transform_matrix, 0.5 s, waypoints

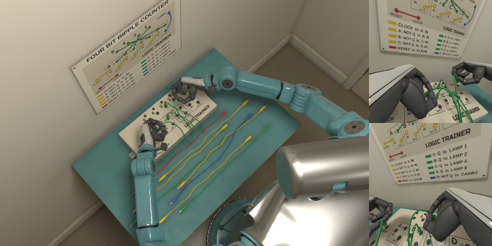R 610 -43 140, -1 81 -59, 100 1 -1, 0, tips 18 39 106, 19 53 107, 7 45 63. L 568 65 139, -1 -81 -59, -100 1 0, 0, tips 17 -39 105, 19 -54 107, 6 -44 63. Base. Camera 151 345 1387, 27 -26 -93, -69 -73 0
right matrix: -0.002 1.000 -0.011 0.610 0.591 0.010 0.806 -0.043 0.806 -0.005 -0.591 0.140; gripper: 0.000; thumb: 0.018 0.039 0.106; index: 0.019 0.053 0.107; middle: 0.007 0.045 0.063
left matrix: -0.005 -1.000 -0.008 0.568 -0.586 0.009 -0.810 0.065 0.811 0.001 -0.586 0.139; gripper: 0.000; thumb: 0.017 -0.039 0.105; index: 0.019 -0.054 0.107; middle: 0.006 -0.044 0.063
base: 0.000 0.000 0.000

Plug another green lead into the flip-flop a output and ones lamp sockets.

right matrix: 0.001 1.000 0.003 0.649 0.504 -0.003 0.864 -0.030 0.864 0.001 -0.504 0.108; thumb: 0.019 0.043 0.103; index: 0.020 0.048 0.104
left matrix: 0.000 -1.000 0.002 0.604 -0.499 -0.002 -0.867 0.043 0.867 -0.001 -0.499 0.108; thumb: 0.018 -0.043 0.103; index: 0.020 -0.049 0.105; middle: 0.006 -0.044 0.064
